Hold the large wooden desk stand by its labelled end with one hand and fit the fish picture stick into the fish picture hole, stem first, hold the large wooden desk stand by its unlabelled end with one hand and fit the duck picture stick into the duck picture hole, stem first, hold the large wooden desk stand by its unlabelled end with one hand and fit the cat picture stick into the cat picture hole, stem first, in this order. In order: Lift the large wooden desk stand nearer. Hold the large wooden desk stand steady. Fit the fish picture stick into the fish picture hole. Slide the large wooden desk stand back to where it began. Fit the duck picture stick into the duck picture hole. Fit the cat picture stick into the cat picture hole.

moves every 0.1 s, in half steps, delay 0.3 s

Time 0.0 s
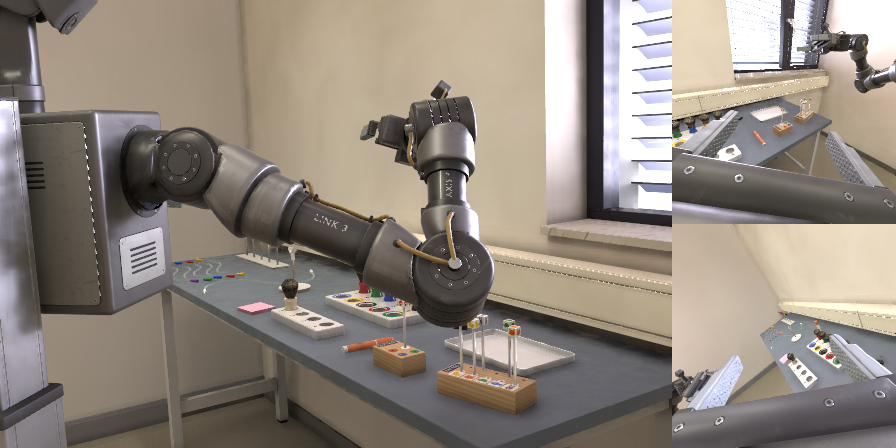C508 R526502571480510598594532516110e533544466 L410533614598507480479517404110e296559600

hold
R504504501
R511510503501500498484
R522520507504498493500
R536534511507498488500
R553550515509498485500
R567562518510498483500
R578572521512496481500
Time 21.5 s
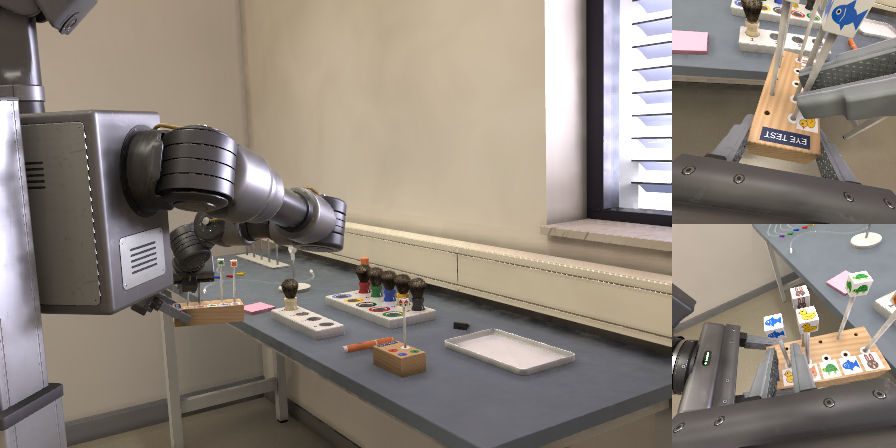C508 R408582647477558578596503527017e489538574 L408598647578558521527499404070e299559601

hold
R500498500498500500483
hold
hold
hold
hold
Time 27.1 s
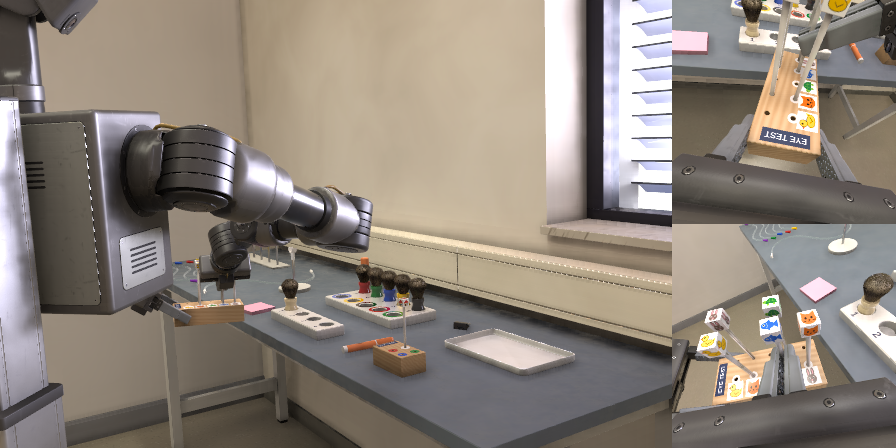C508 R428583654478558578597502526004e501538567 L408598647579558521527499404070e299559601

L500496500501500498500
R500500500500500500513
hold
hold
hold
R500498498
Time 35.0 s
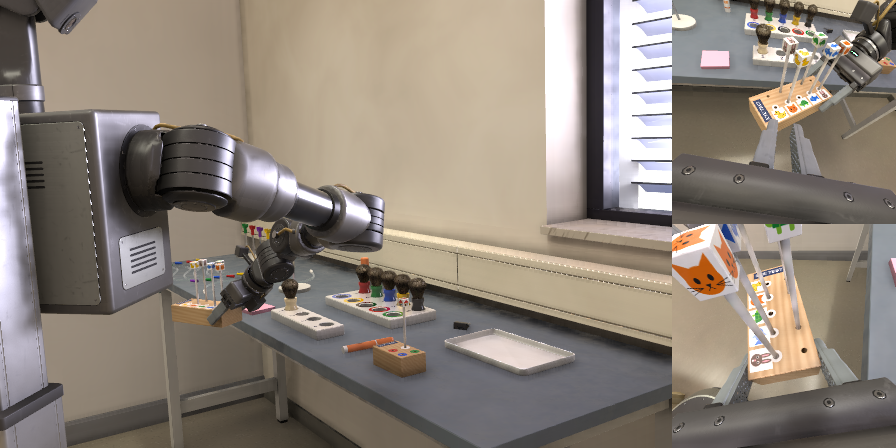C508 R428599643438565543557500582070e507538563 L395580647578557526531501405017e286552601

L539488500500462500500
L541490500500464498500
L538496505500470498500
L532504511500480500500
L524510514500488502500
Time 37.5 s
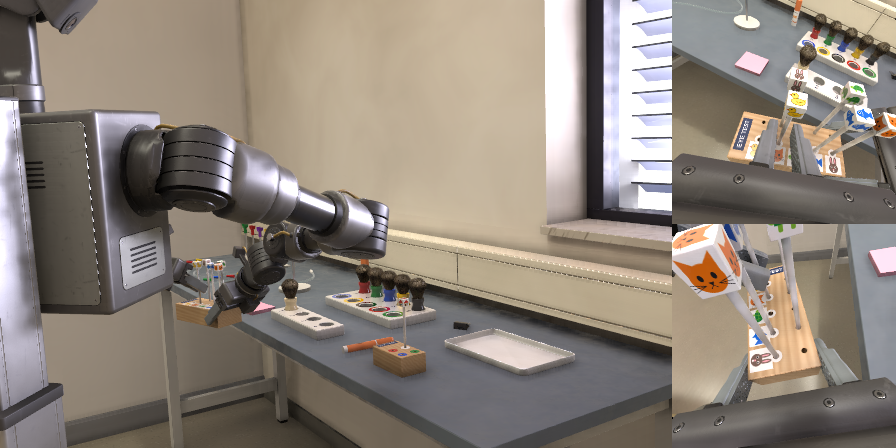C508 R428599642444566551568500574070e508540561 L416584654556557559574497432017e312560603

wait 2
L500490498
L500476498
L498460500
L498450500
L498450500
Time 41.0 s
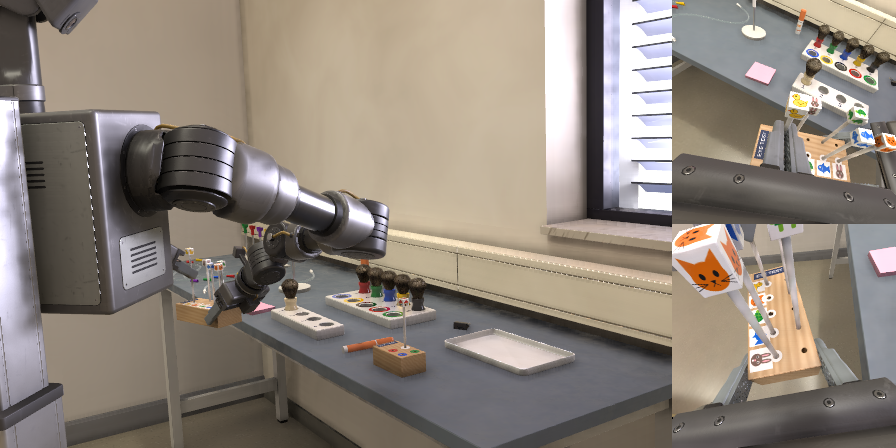C508 R428599642444565551568500574070e508540561 L411576659556558559574498433003e310555606

L500522498
L500526498
L500526500
L502522500500500500500
L501516498
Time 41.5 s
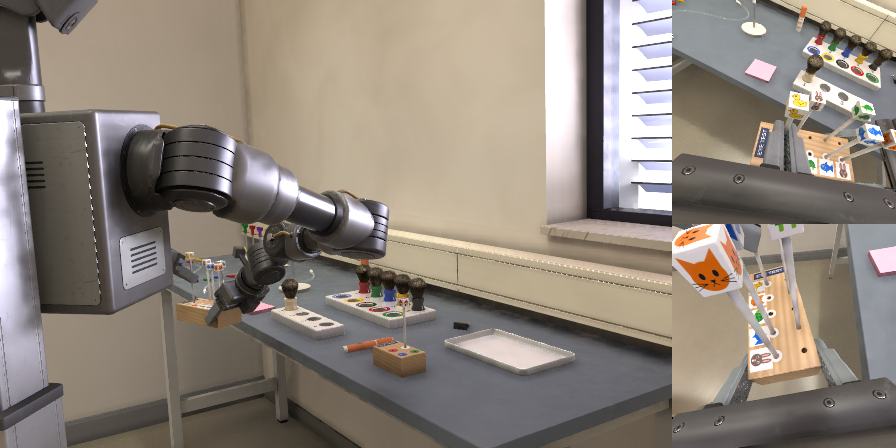C508 R428599642444566551568500574070e508540561 L411580659556558559574498432003e310557605

L501510498
hold
hold
R498496500502500501500
hold
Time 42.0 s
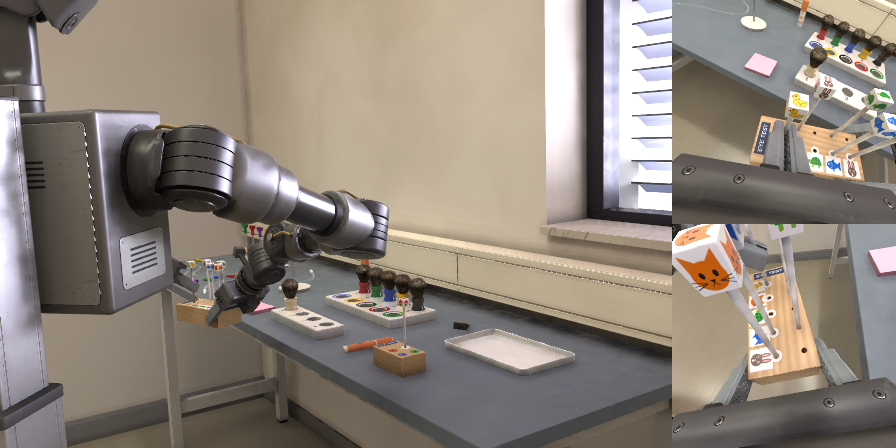C508 R428599642444566551568500574070e508540561 L411584659556558559574498433003e309559604

L500500498498500500513
hold
hold
hold
L500498500
L497494497
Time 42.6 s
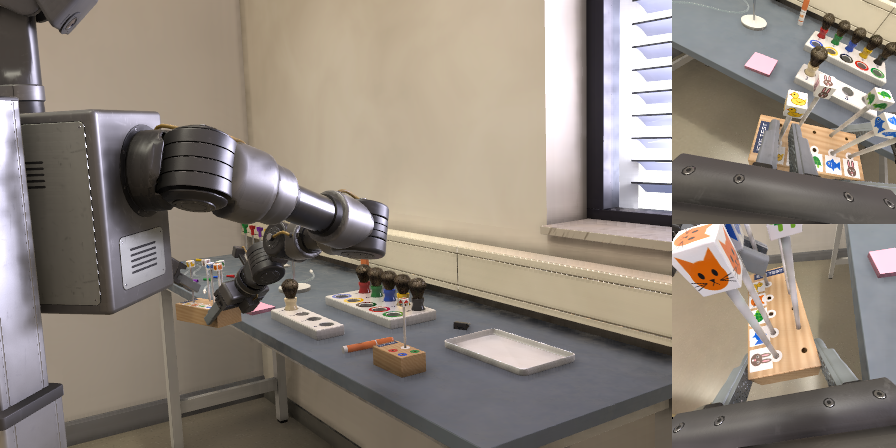C508 R428599642444565551568500574070e508540561 L411584659556558559574497433013e309559604

L492490492
L483482484
R500496498 L479476474
L484476469
L497480464e499508496
L524484455e522514498
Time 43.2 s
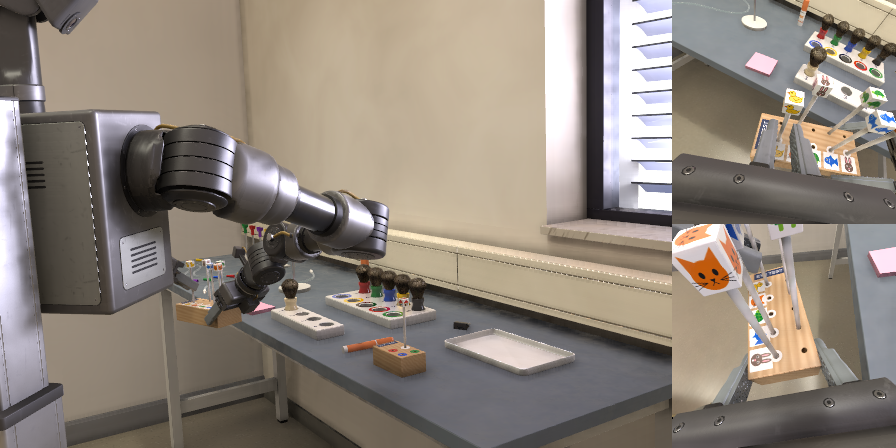C508 R428599642444565551568500574070e508540561 L409582657556558559574497433016e308558604

L546492447500500498500e542512502
L558494446e554512503
L560498445
L556498453
L550500460
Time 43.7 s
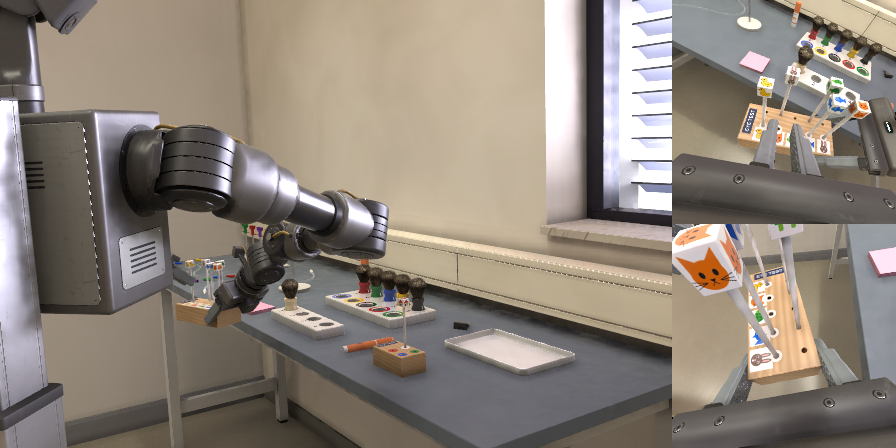C508 R428599642444565551568500574070e508540561 L412578647556558559574497433016e310560604

L536504478
L521506493
hold
hold
hold
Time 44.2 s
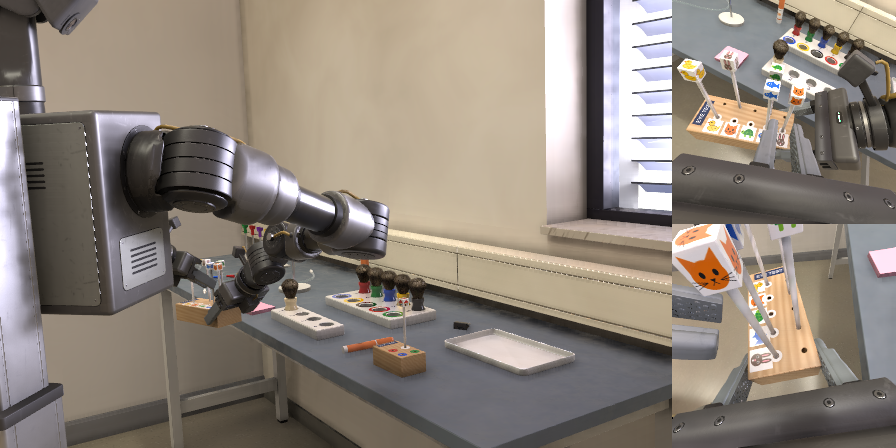C508 R428598642444565551568500574070e508540561 L425578636556558559574497433016e324562603

hold
L505504503500502498500
L508508508501502498500
L512512514
L514514515
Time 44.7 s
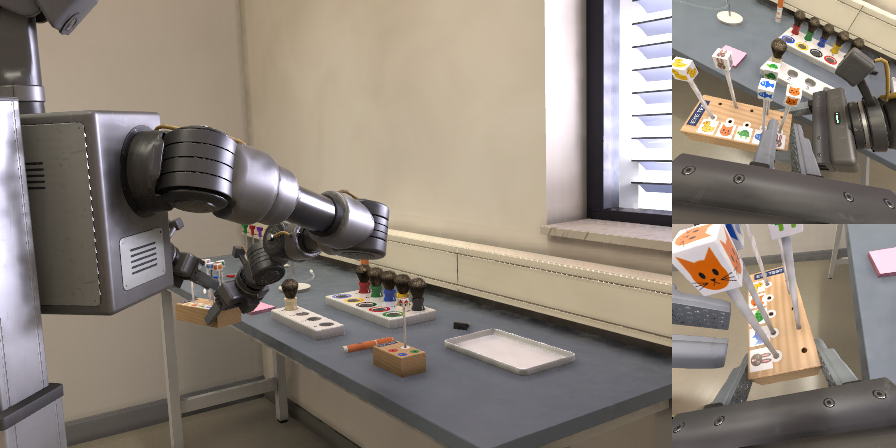C508 R428599642444565551568500574070e508540561 L426579636557558559574496433016e324562603

L514512513
L511510512
L508508508
L505504505
hold
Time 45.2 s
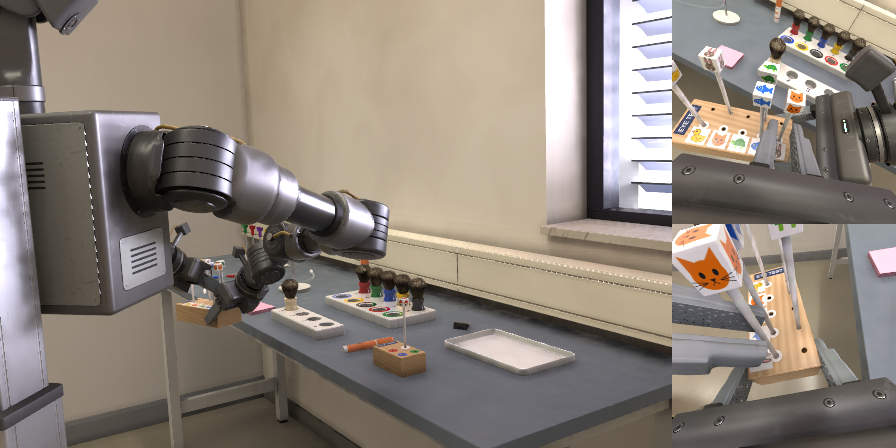C508 R428599642444565551568500574070e508540561 L429582639557557559573496432016e324561604

hold
L500500500500500500483
hold
hold
hold
hold
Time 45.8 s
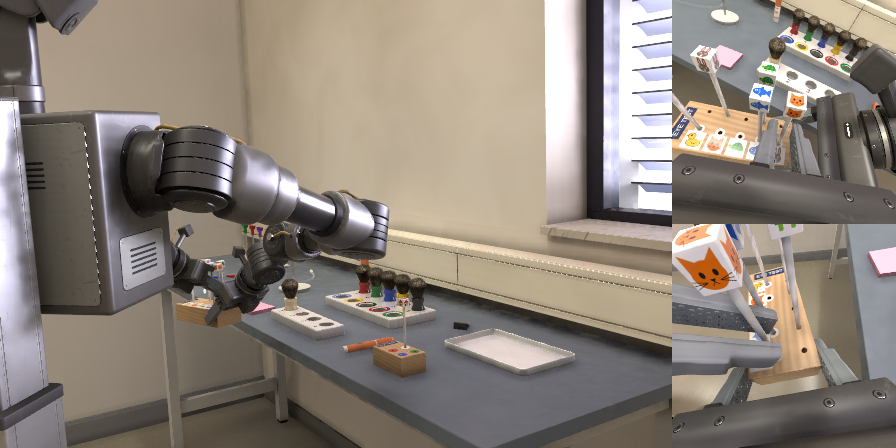C508 R428599642444565551568500574070e508540561 L430583640557557559573496432016e324561604

hold
L500488498
L498476499
L498458500
L500448500
L500452500
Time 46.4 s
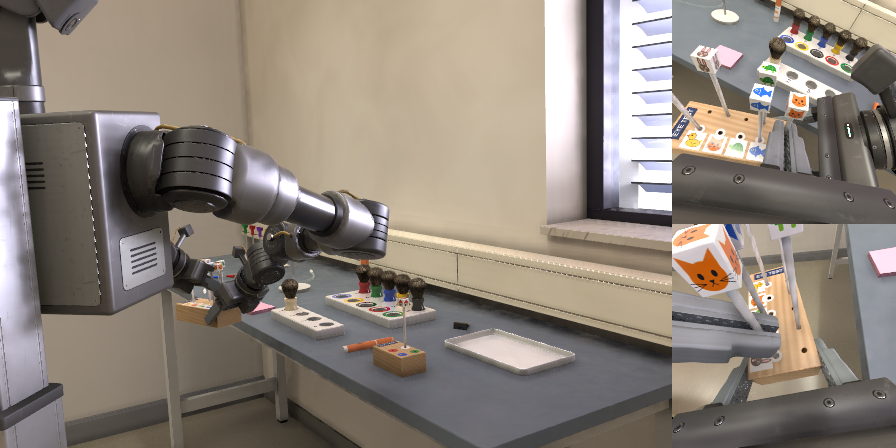C508 R428599642444565551568500574070e508540561 L430582641557557559573496432003e325561604

L500466500e521496501
L498480500
hold
hold
hold
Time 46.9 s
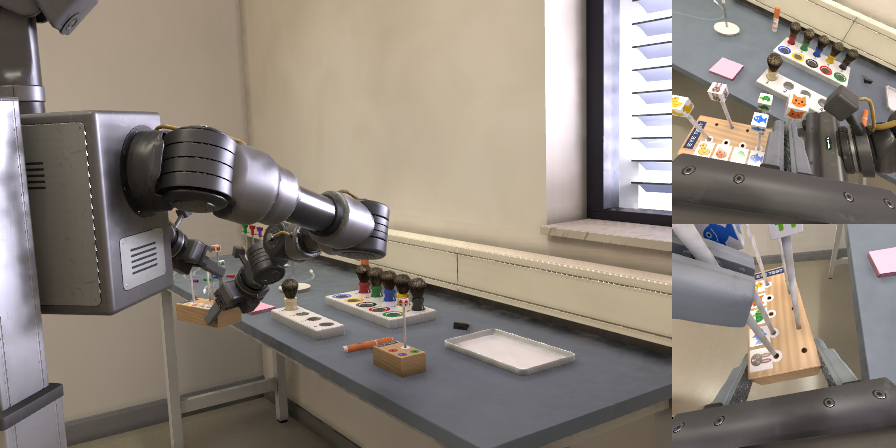C508 R428598642444565551568500574070e508540561 L430572641558557559573496432003e329559605

L494500493
L486500485
L474500480
L464500482
L457500501
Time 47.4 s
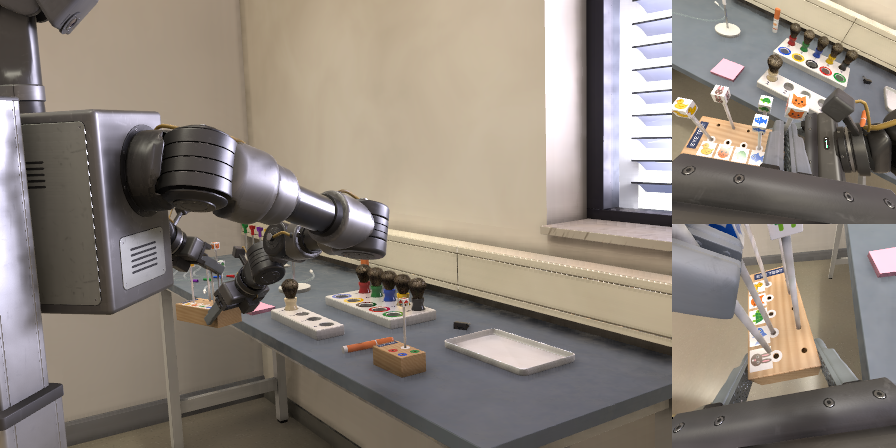C508 R428599642444565551568500574070e508540561 L429571640557557559573496432003e330559605

L454500522
L456502536
L463502540
L476502543
L488500542
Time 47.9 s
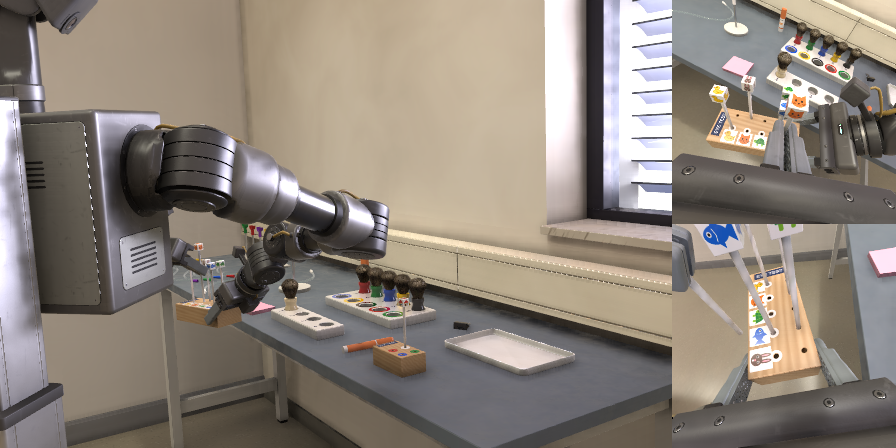C508 R428598642444565551568500574070e508540561 L420571639557557559573496432003e323560605

L498502542
L502502539
L503506526
L500508515
L499510504
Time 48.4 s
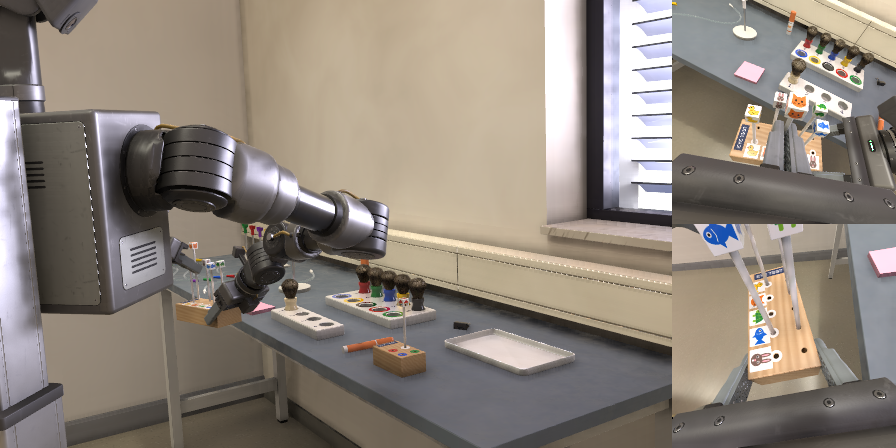C508 R428599642444565551568500574070e508540561 L415572652557557558573496432003e316558605

L500508500
hold
hold
hold
L498502499
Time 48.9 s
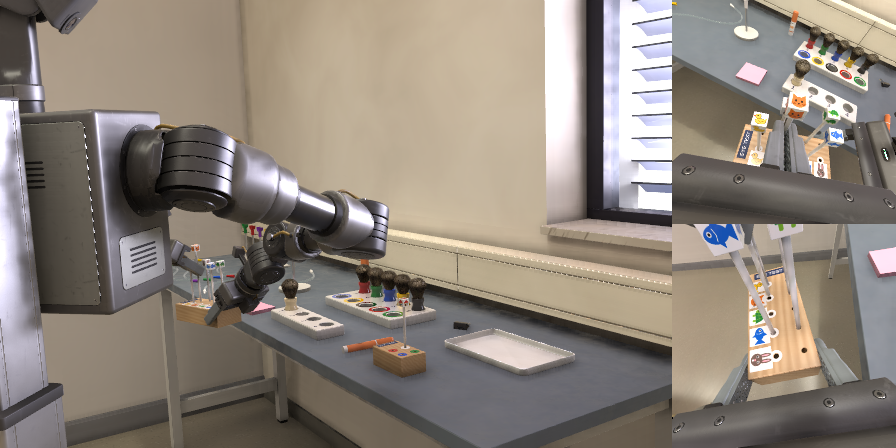C508 R428599642444565551568500574070e508540561 L415574655557557559573496432003e315558605

L498506500
L500510500
L500512498
L500508498
hold
hold
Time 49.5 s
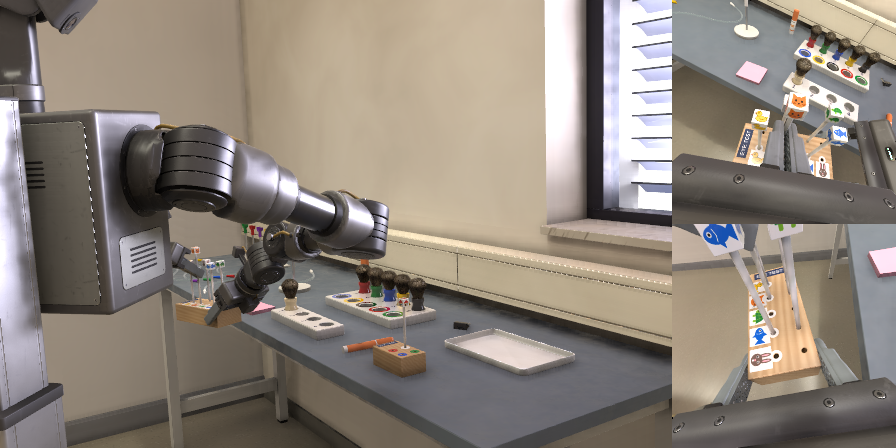C508 R428599642444566551568500574070e508540561 L415575655557557559573496432003e315559605

hold
L500504500500500498500
L500512500
L500522500497500497500
L500528500497500497500
L500528498497500497500
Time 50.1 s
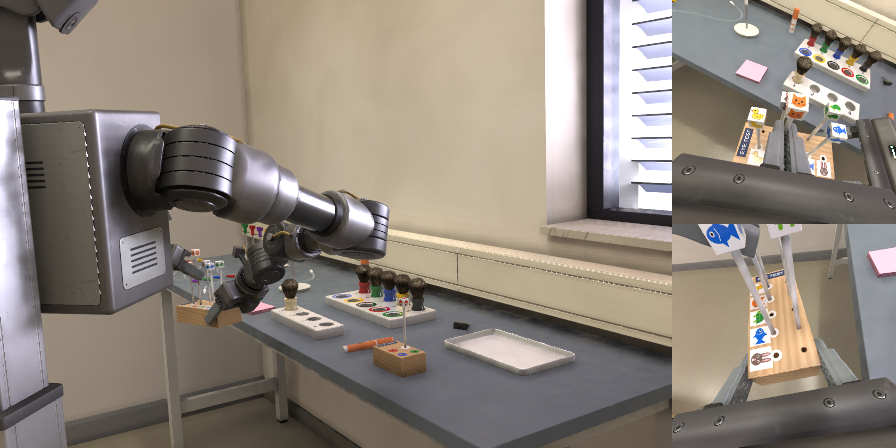C508 R428598642444565551568500573070e508540561 L415577655558557559573496432003e314560604

L500526498499500496500
L500516500e497516488
L500510500500500498500
hold
hold
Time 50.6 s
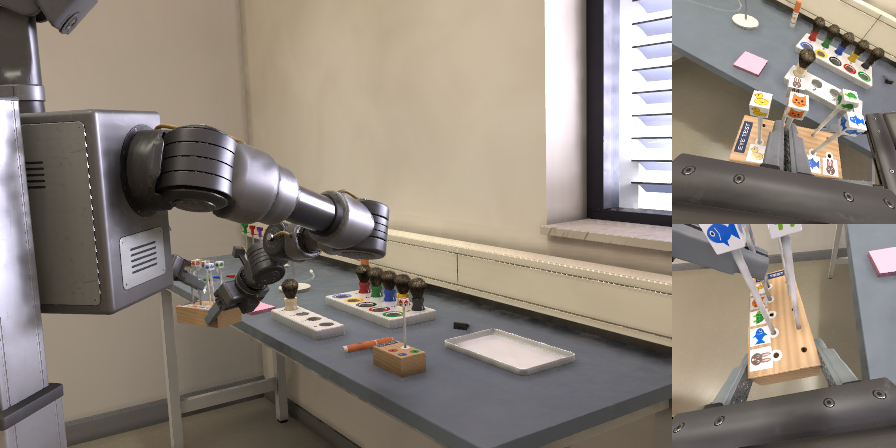C508 R428599642444566551568500574070e508540561 L415583655559557557573492432003e312563601

hold
L500500498500500500513
hold
hold
hold
hold
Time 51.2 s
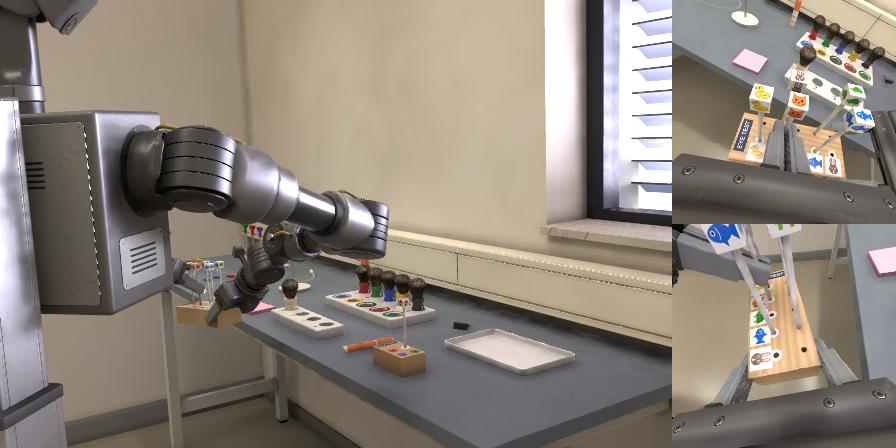C508 R428599642445566551568500574070e508540561 L415585655559557557573492432003e312564600

L500498500
L498496499
L494492493
L486486485
L476478477
R503498495 L468470471500500500540
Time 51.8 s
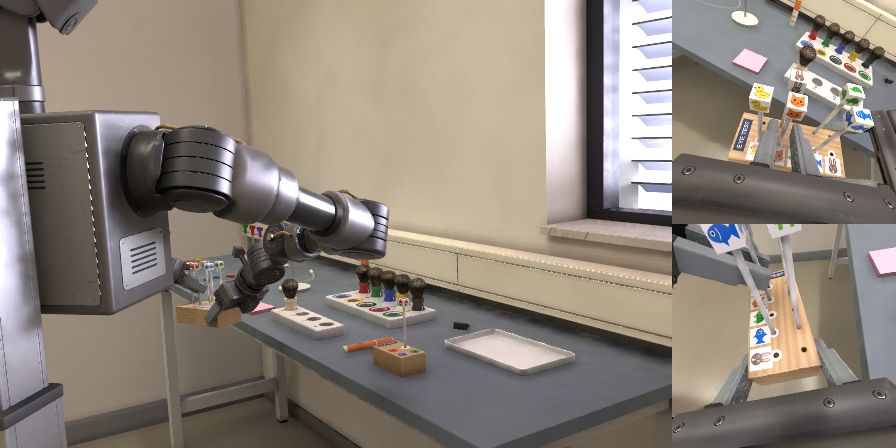C508 R428599642444565551568500574070e508540561 L415584654559557557573492432016e312564600

R510498489 L464464466500500500540
R521496476 L461462462500500500540
R536496462 L463462460500500500528
R550496444502502501500 L467466467
R565496430 L475476475
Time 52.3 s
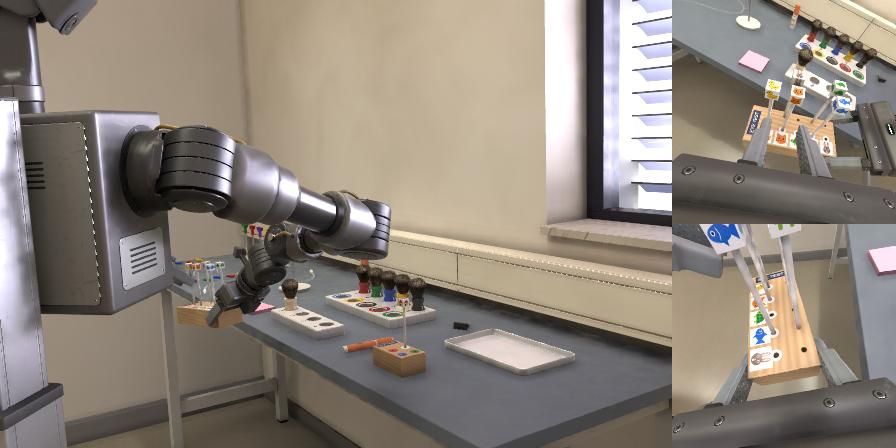C508 R429599640444565551568500574070e509540560 L408577648560556557573492432039e307563600

R572496420 L486486487
R576498417501500504500 L496494493
R577496414
R577496412e560476402
R575494415502500501500e551472402
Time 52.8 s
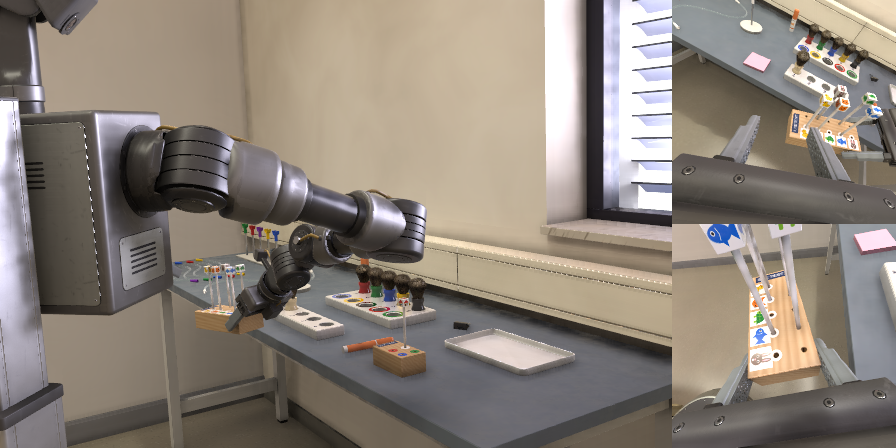C508 R442598626445565552568499573070e523539545 L401571641560556557573492432059e301558602

R575498415e547468399
R577498414502502501500
R576496417
R575498415
R577498414 L498500500
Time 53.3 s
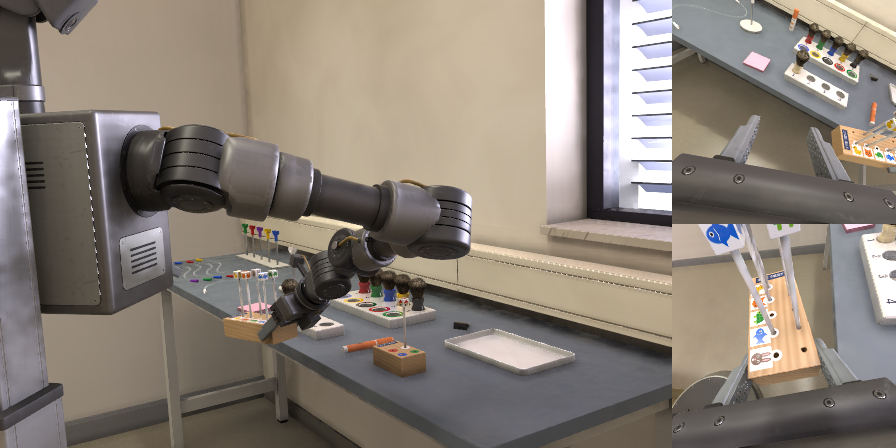C508 R465598601444564553569500573070e538533519 L401571641559556557573492432059e301558603

R575498415500500502500
R576496417502502501500
R577498414502502501500
R577498414
R577498414500500502500
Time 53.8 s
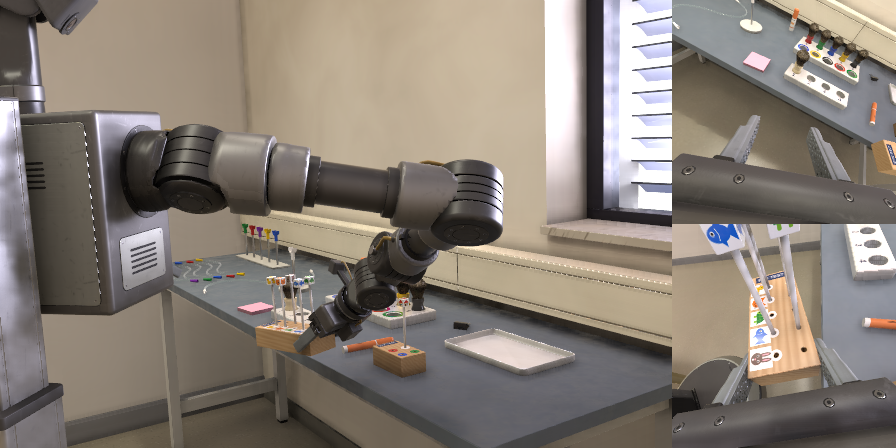C508 R482597581444563554569500572070e544523493 L401571641559557557573492432059e301558603

R576498417
R576498417502502501500
R575498415
R575496415
R575498415500500502500
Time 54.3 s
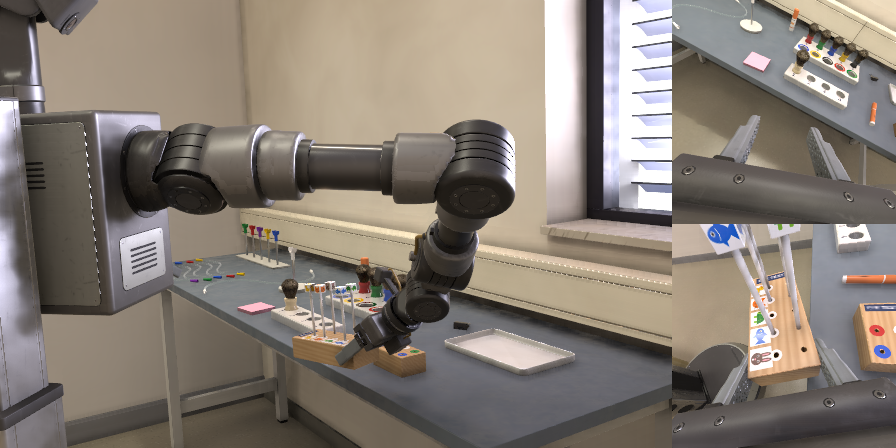C508 R505597557444562555570499572070e543510473 L401571641559556557573492432059e301558603

R576498417e488476468
R575498415500502502500
R578498418502502501500
R575498423
R576502441
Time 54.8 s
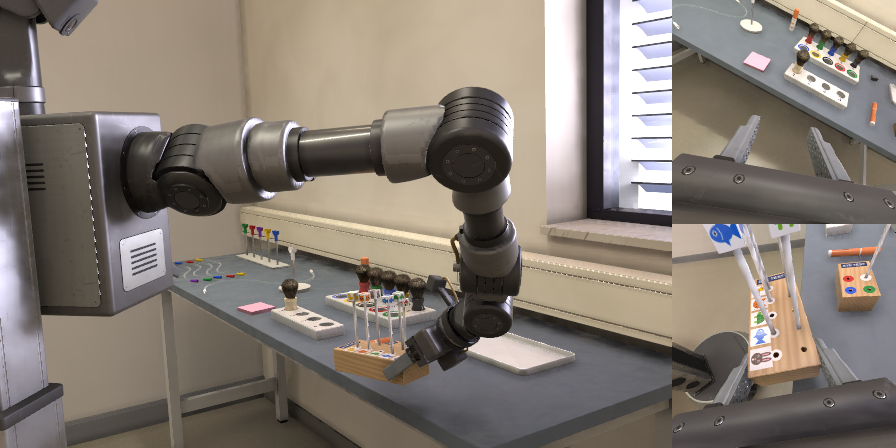C508 R522597536444561555570500571070e540500463 L401571641559557557573492432059e301558603

R575504464
R577506493500502502500
R577510519
R577514542
R574516562
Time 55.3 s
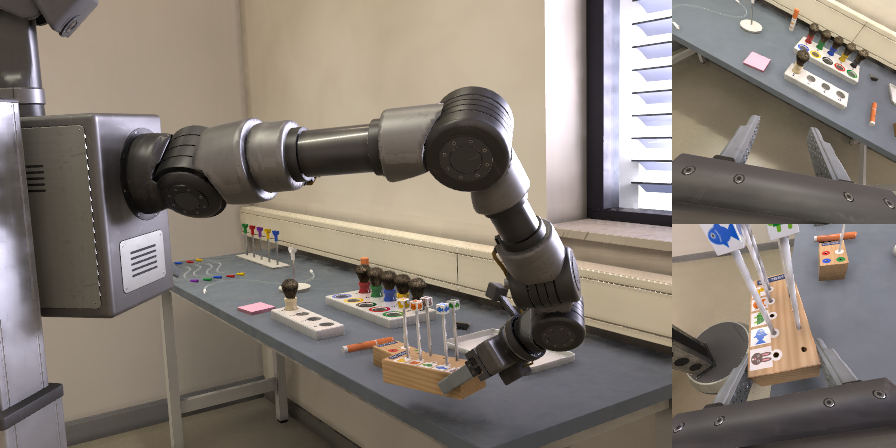C508 R545597519444560556570499571070e539499461 L401571641559557557573492432059e302558603

R564518566
R552522559e507572568
R536526543
R515528525502500500500
R503526514
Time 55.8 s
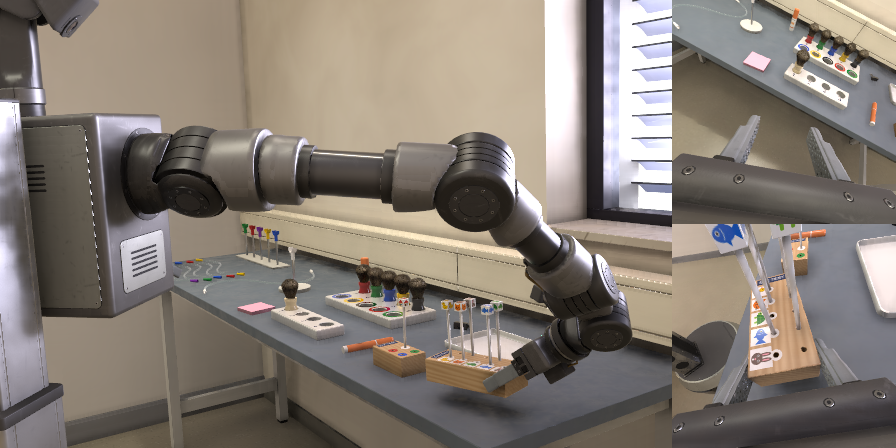C508 R564601530444560557571500571070e543513473 L401571641559557557573492432059e302558603

R500518508
R499510504
hold
hold
R498496500
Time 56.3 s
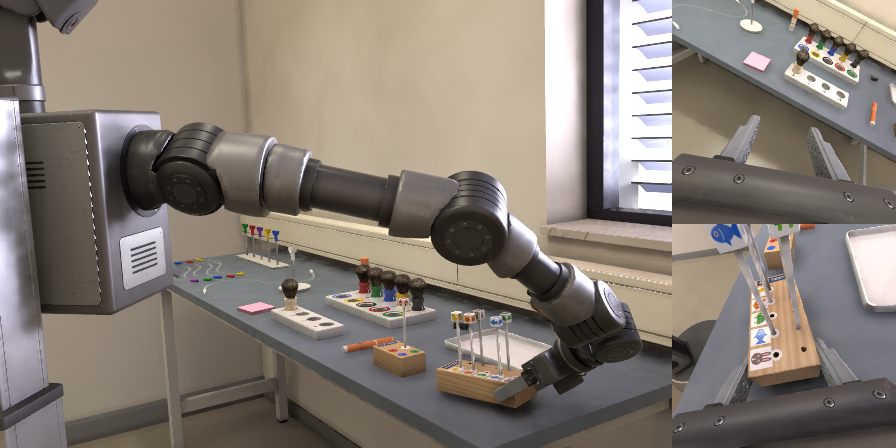C508 R568608535444560557571499571070e542526482 L401571641559557557573492432059e301558602

hold
R499498502503500503500
R499502504
R499506502503500505500
R499508504505500505500
R499506502505500505500
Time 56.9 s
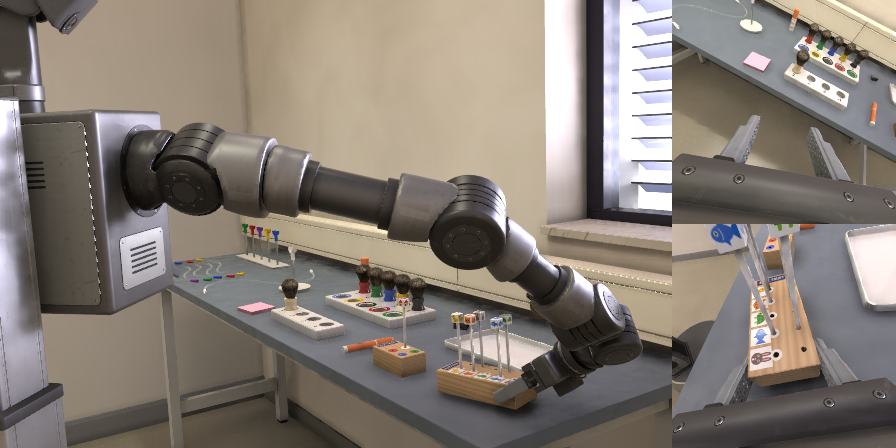C508 R568609535444559557571499570070e542528482 L401571641559557557573492432059e301558602

R499504502
R500500500502500501500
hold
R498498500
hold
